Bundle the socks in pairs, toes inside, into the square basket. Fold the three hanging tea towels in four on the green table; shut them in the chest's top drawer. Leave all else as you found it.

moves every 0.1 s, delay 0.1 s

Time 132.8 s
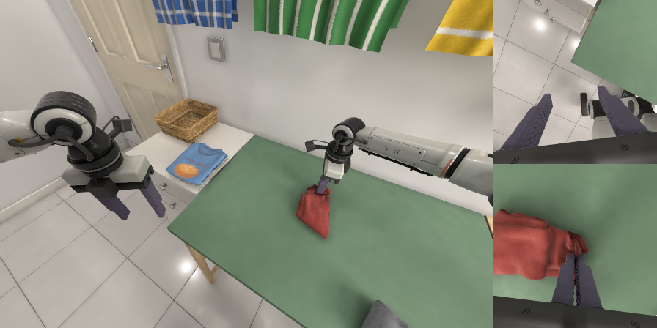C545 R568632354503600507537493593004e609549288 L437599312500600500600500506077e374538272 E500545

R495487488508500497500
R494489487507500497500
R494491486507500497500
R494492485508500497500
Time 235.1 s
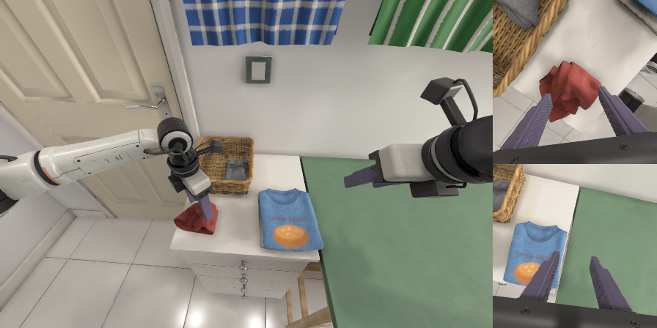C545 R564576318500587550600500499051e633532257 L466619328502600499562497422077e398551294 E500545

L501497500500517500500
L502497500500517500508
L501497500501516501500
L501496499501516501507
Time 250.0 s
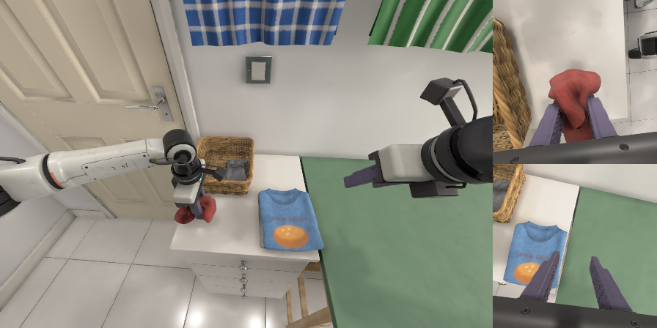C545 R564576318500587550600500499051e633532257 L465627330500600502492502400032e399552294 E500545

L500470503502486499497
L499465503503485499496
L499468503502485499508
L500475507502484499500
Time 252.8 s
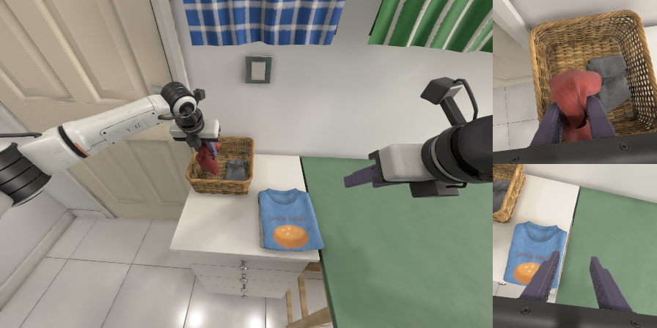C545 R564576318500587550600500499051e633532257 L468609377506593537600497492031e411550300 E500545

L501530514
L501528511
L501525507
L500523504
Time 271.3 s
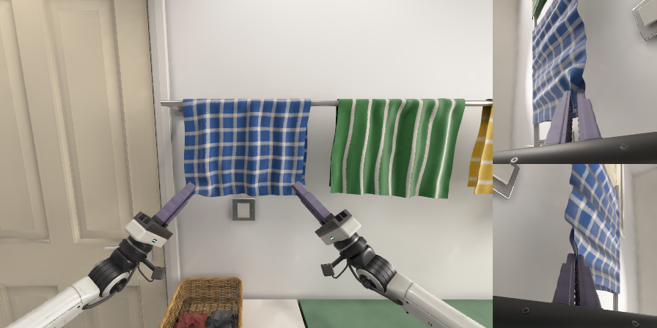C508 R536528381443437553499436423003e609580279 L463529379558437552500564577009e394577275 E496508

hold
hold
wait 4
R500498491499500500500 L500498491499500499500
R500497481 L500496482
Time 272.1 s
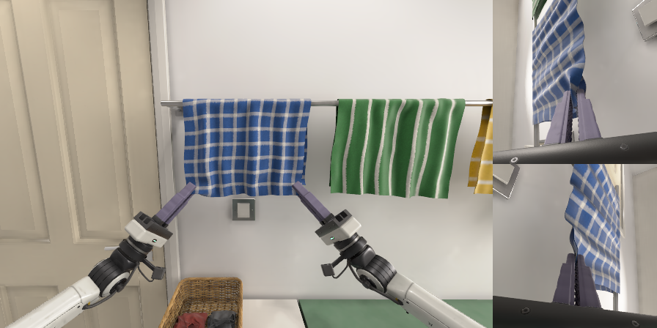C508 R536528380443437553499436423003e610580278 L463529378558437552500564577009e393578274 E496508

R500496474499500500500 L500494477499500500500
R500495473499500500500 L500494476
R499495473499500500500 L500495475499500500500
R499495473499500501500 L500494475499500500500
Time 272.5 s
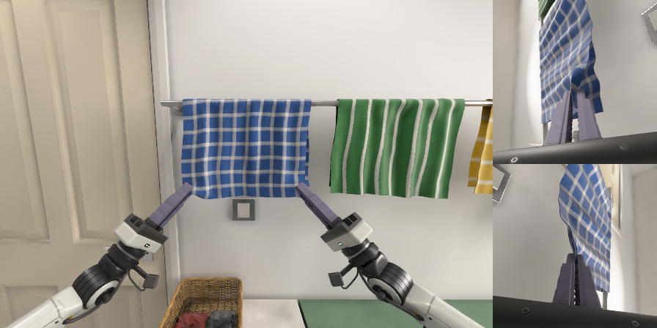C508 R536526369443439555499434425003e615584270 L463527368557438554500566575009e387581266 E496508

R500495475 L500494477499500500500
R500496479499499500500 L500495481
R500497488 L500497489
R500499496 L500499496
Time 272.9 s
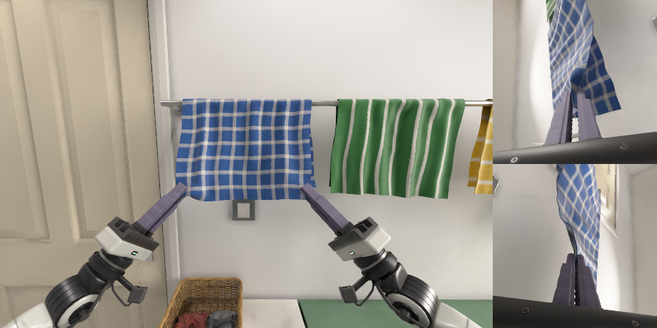C508 R535524359443439555500433426003e618586264 L463524359557439555500567574009e384583261 E496508

hold
hold
hold
hold
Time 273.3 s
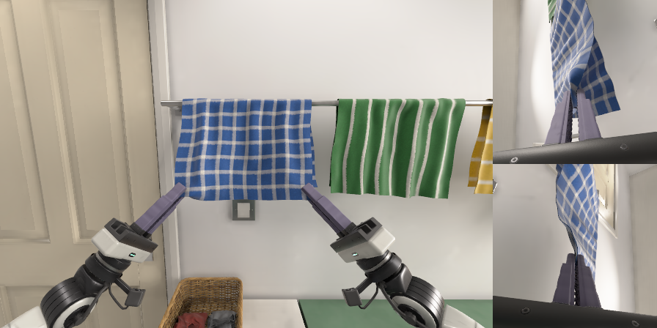C508 R535524359443439555500433426003e618586264 L463524359557439555500567574009e384583260 E496508

hold
hold
hold
hold
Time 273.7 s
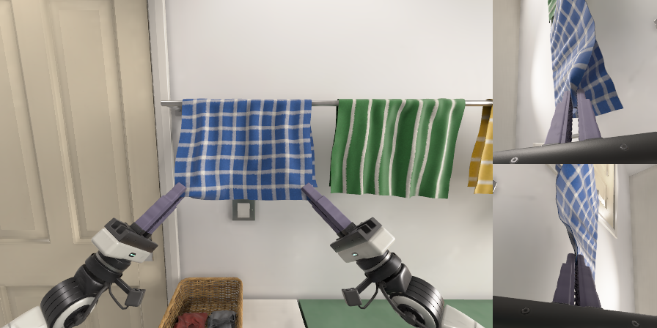C508 R535524359443439555500433426003e618586264 L463524359557439555500567574009e384583260 E496508

hold
hold
R500499499500500500506
R500498498500500500513
R500498497
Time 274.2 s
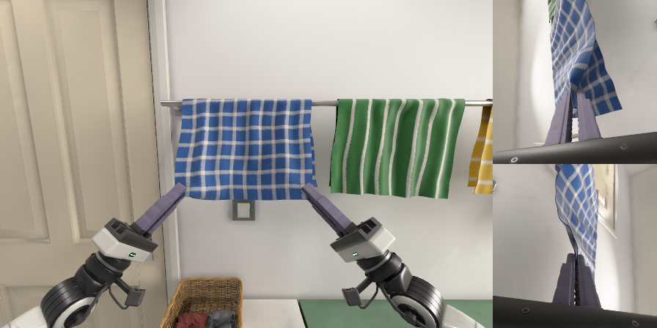C508 R535524358443439555500433426003e618586264 L463524359557439555500567574009e384583260 E496508

R500498497
R501500497
R503502497
R504503497
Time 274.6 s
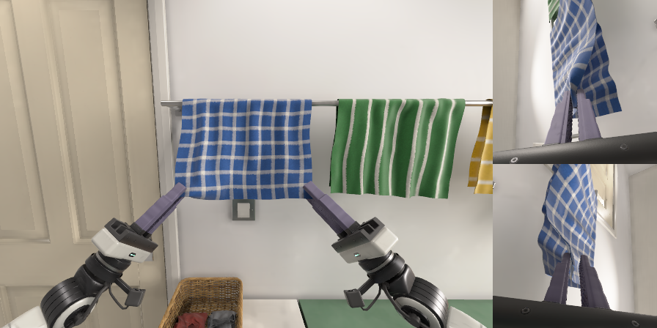C508 R536524357443439555500433426016e618586262 L463524359557439555500567574009e384582260 E496508

R503503498
R503503497
R503503497
hold
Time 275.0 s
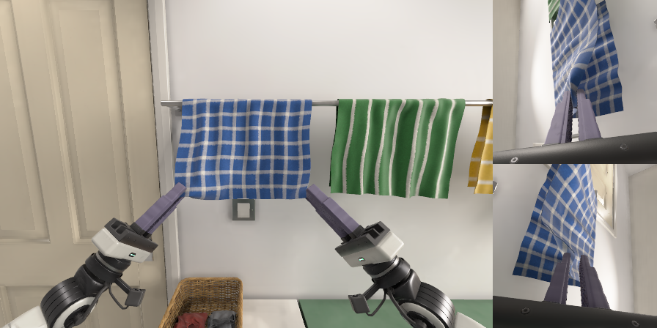C508 R537525356443439555500433426016e620585260 L463524359557439555500567574009e384583260 E496508

hold
hold
hold
hold
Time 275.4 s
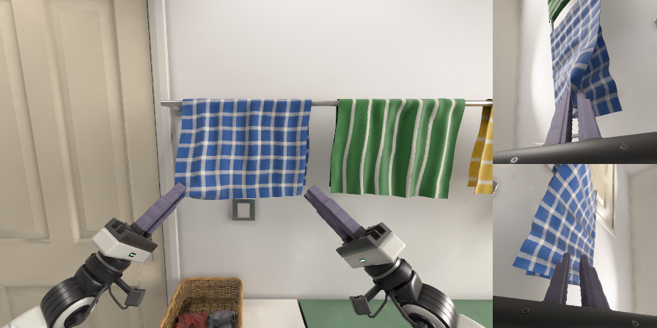C508 R537525356443439555500433426016e620585260 L463524359557439555500567574009e384583260 E496508

hold
hold
hold
hold
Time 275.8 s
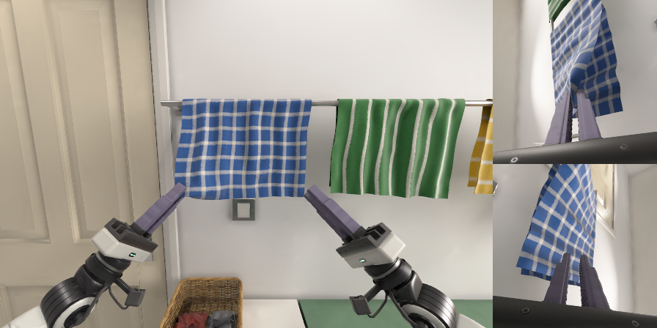C508 R537525356443439555500433426016e620585260 L463524359557439555500567574009e384583260 E496508

hold
hold
hold
hold
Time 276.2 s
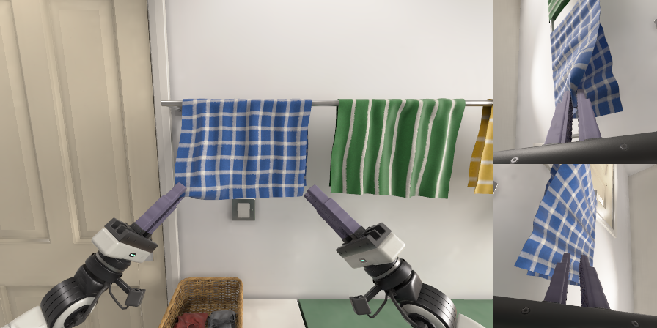C508 R537525356443439555500433426016e620585260 L463524359557439555500567574009e384583260 E496508

hold
hold
hold
hold
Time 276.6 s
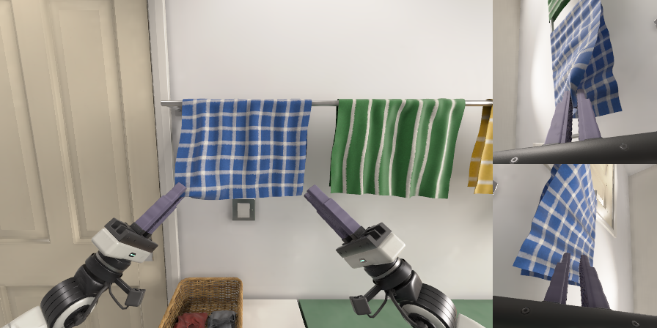C508 R537525356443439555500433426016e620585260 L463524359557439555500567574009e384583260 E496508

hold
hold
hold
hold
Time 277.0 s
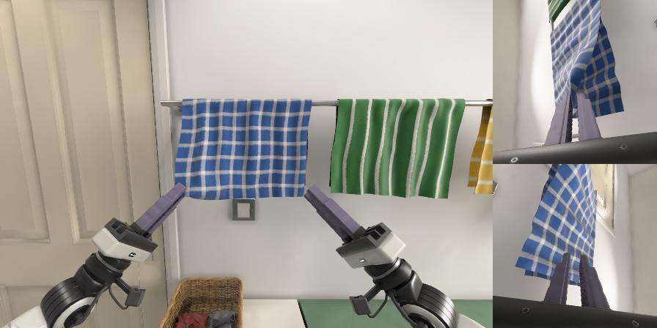C508 R537525356443439555500433426016e620585260 L463524359557439555500567574009e384583260 E496508

hold
hold
hold
hold
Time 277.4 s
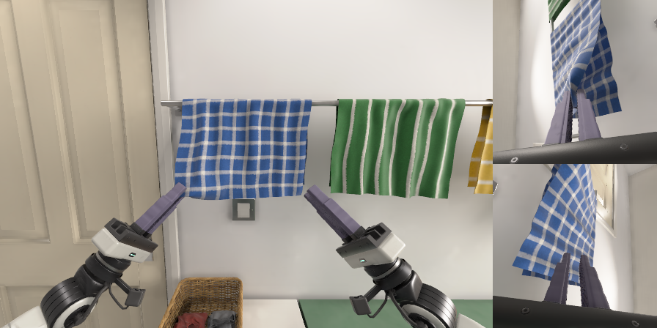C508 R537525356443439555500433426016e620585260 L463524359557439555500567574009e384583260 E496508

hold
hold
hold
hold
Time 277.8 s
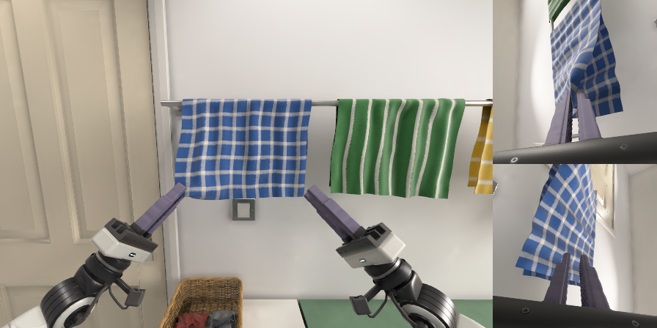C508 R537525356443439555500433426016e620585260 L463524359557439555500567574009e384583260 E496508

hold
hold
hold
hold
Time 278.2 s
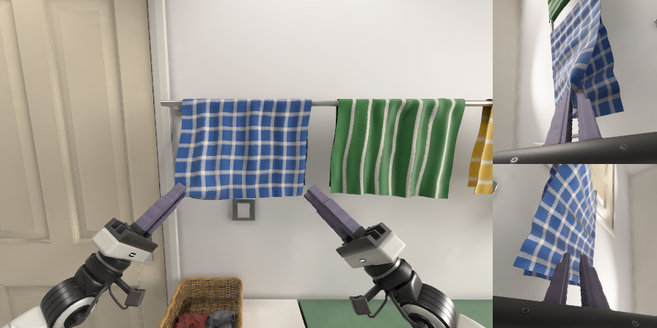C508 R537525356443439555500433426016e620585260 L463524359557439555500567574009e384583260 E496508

hold
hold
hold
hold
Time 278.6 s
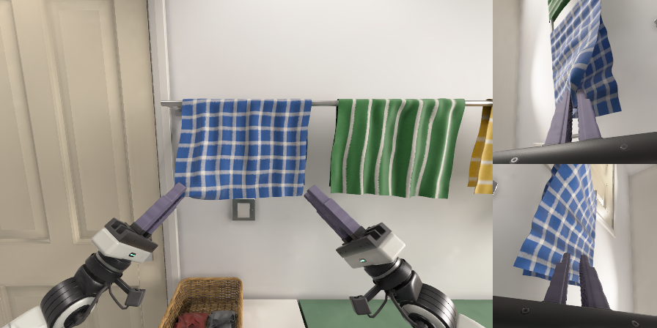C508 R537525356443439555500433426016e620585260 L463524359557439555500567574009e384583260 E496508

hold
hold
hold
hold
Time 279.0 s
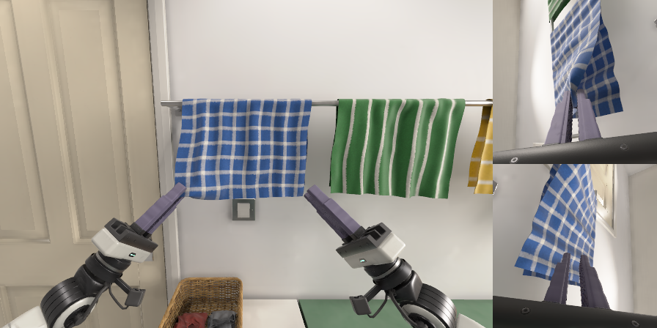C508 R537525356443439555500433426016e620585260 L463524359557439555500567574009e384583260 E496508

hold
hold
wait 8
R500515505504501500511
R500529510508501500523
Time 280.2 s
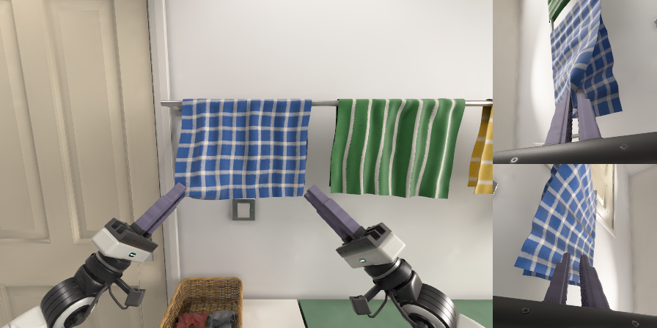C508 R538526356443439555500434425016e619586261 L463524359557439555500567574009e384583260 E496508

R500534512509500500500
R500531512509500500525
R499521516508500500500
R497510520507500500527
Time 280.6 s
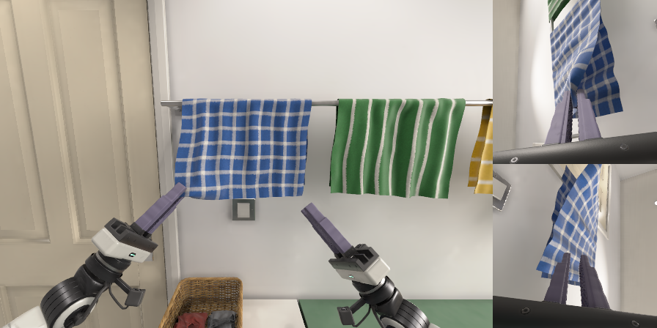C508 R537540361443432546499444417028e613589267 L463524359557439555500567574009e384583260 E496508

R496505522507500500500e482496525
R497504523506500500500e482492526
R498504523506500500500e481490526
R498503521506500500500e481489524
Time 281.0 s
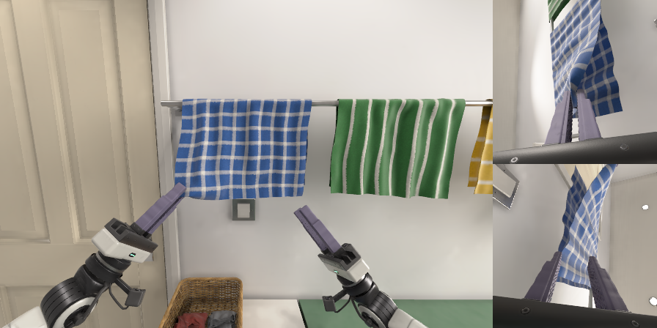C508 R536543371443427538500454411044e604586279 L463524359557439555500567574009e384583260 E496508

R498497516
R499492510500501500503
R500490507
R501489507e500491506
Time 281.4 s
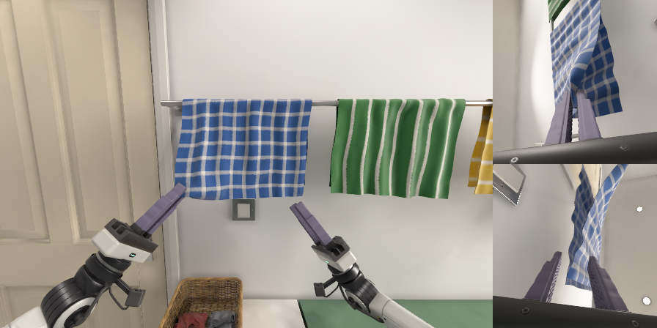C508 R535541377443425535500458409044e600583284 L463525359557439555500567574009e384583260 E496508

R500489505e503489505
R500488501e505491502
R500489500
R501489499
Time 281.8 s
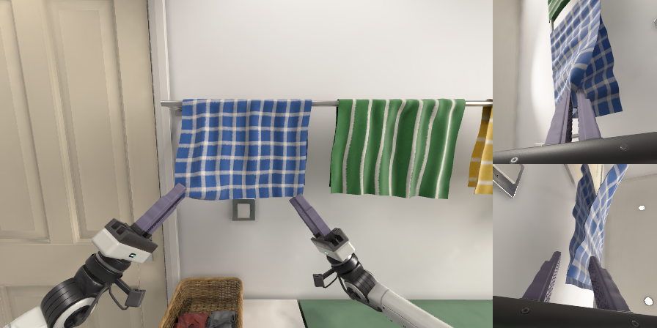C508 R535536379443426535499458409047e602580285 L463525359557439555500567574009e384583260 E496508

R501493496
R500496492
R500498491
R500499490
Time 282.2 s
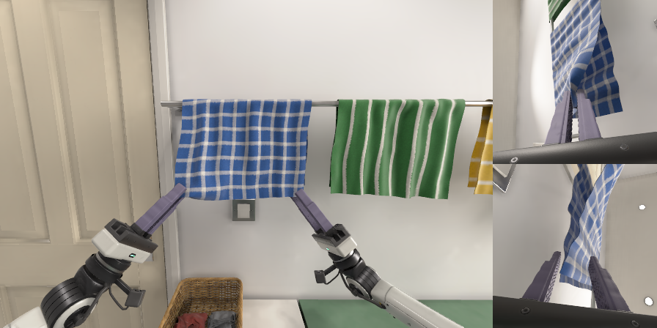C508 R536533376443426535499458409047e604580283 L463525359557439555500567574009e384583260 E496508

R500498489
R500496488
R500494494
R500493500
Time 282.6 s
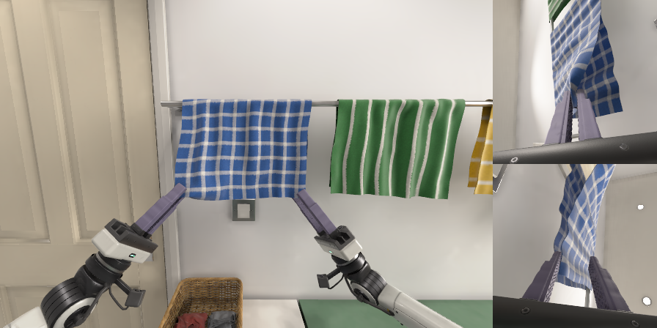C508 R536532372443426536499457410047e607580281 L463525359557439555500567574009e384583260 E496508

R500493503
R499493503
R499493503
R500494503500500500490
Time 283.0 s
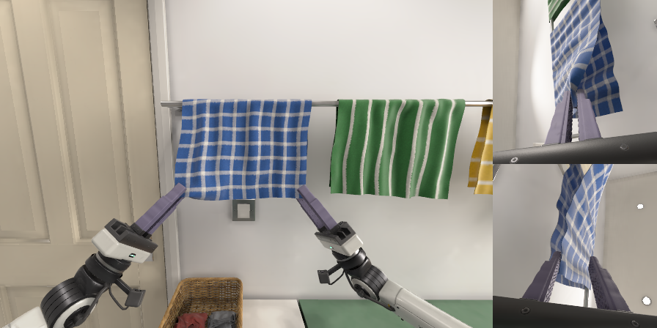C508 R536528373443426535499458409047e607578282 L463525359557439555500567574009e384583260 E496508

R500497504
R500500504500500500481
R500502504
R500503505500500500472
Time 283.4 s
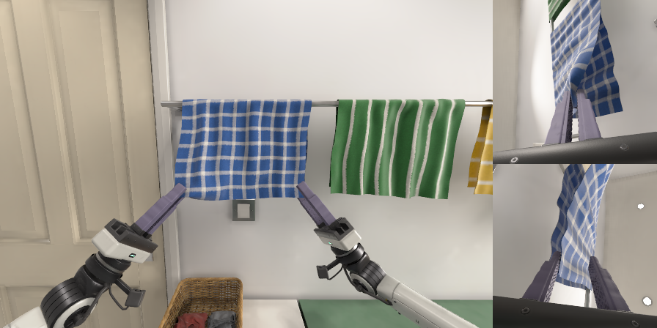C508 R536527374443426535499458409039e606578283 L463525359557439555500567574009e384583260 E496508

R500502505
R500501504500500500491
R501502505
R500502505500500500490
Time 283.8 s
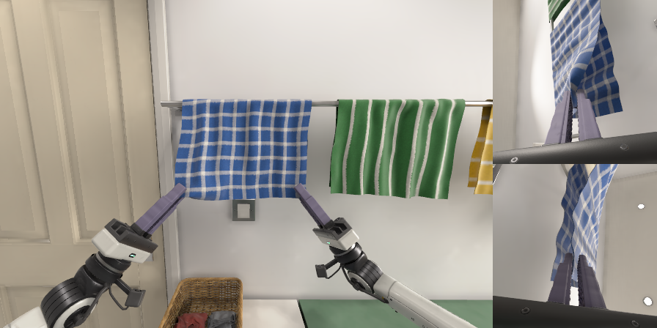C508 R536528377443426535499458409010e604578284 L463525359557439555500567574009e384583260 E496508

R500502505
R500502504
hold
hold
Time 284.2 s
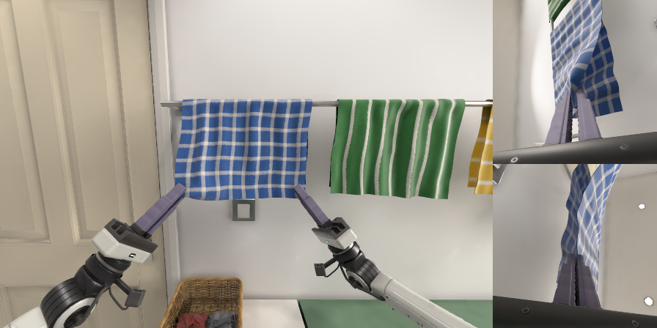C508 R536529379443426535499458409002e603578286 L463525359557439555500567574009e384583260 E496508

hold
hold
hold
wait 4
L500502509504500500500
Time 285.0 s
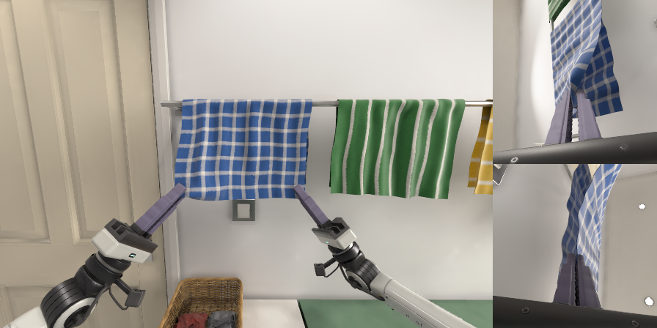C508 R536529379443426535499458409002e603578285 L463525359557439555500567574009e384583260 E496508

L500504517508500500500
L500506520509501500500
L500506519509500500500
L500505518509500500500
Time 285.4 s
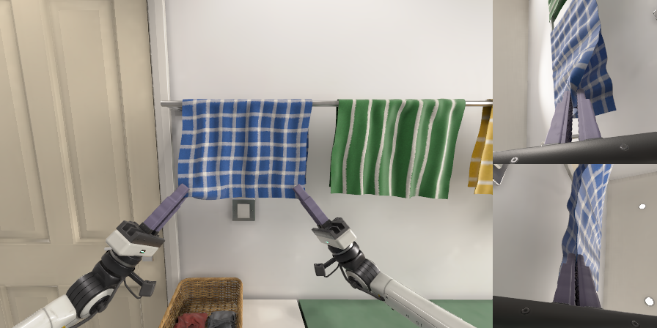C508 R536529379443426535499458409002e603578285 L463527367558432546501556583009e390581269 E496508

L501505519509500500500e519491524
L501506520509500500500e521487525
L500505518509500500510e523488523
Le513493513
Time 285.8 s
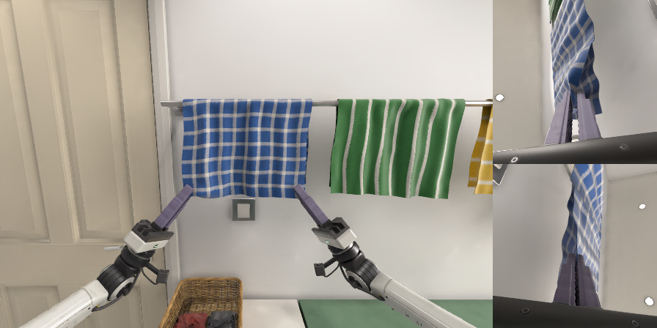C508 R536529379443426535499458409002e603578285 L463529375558426535501543590009e400576280 E496508

L500499500501499500512
L499498496
L499498496500500500522
L500499496
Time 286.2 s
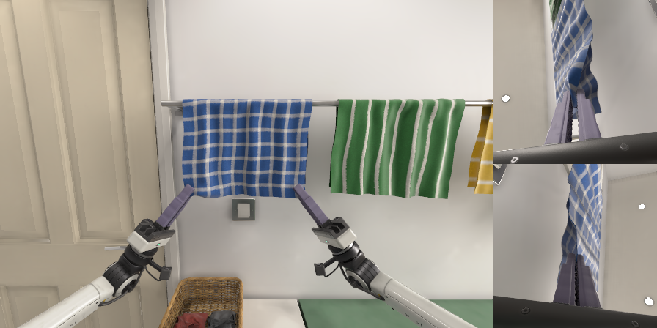C508 R536529379443426535499458409002e603577286 L463528374558426534501542591009e400576280 E496508

L500499496
hold
hold
hold
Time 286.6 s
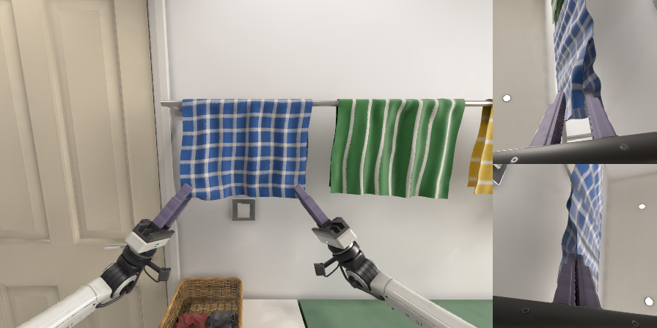C508 R536529379443426535499458409002e603577286 L463528373558426534501542591031e399576279 E496508

hold
L500499500
hold
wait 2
L498500500499500499503
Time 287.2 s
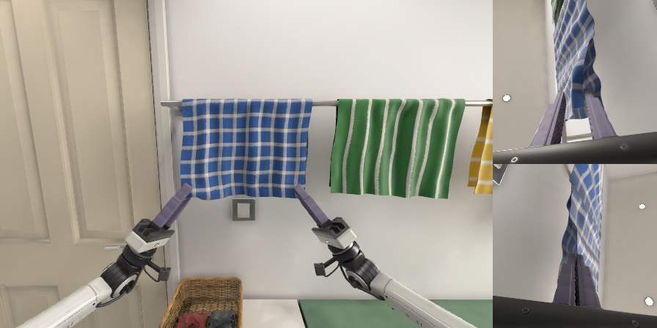C508 R536529379443426535499458409002e603577286 L463528373558426534501542591031e399576279 E496508

L497500501499499499506
L496500501500499500500
L496499501501500500503
L497499501
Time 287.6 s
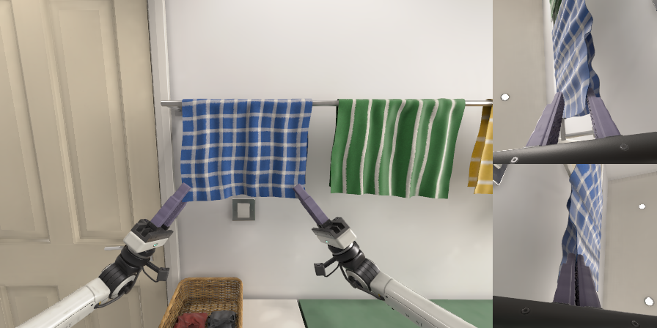C508 R536529379443426535499458409002e603577286 L461528373557425535500542591040e398576279 E496508

L498500501
L498500500
L499500500499500500492
L500500501
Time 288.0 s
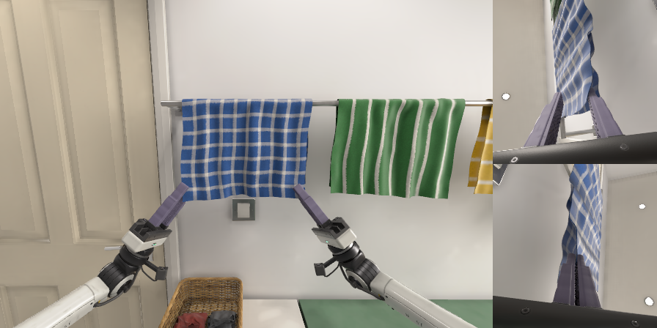C508 R536529379443426535499458409002e603577286 L461528374557426535501543590040e398576279 E496508

L500501502500500500484
L500501502
L500501502500500500492
L500501502
